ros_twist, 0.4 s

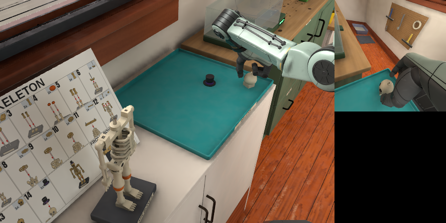R 401 -298 60, 13 -22 -97, -87 -50 0, 36, tips 19 18 149, 20 94 150, 8 52 89, -13 48 80. Camera 165 718 694, 38 -68 -63, -87 -49 0

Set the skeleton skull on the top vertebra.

twist: {linear: {x: -0.001, y: -0.001, z: -0.038}, angular: {x: 0.00, y: 0.00, z: 0.00}}
gripper: {position: 0.036}
thumb: {thumb_x: 0.001, thumb_y: 0.004, thumb_z: 0.000}
index: {index_x: 0.001, index_y: -0.003, index_z: 0.000}
middle: {middle_x: 0.000, middle_y: 0.000, middle_z: 0.000}
ring: {ring_x: 0.000, ring_y: 0.000, ring_z: 0.000}
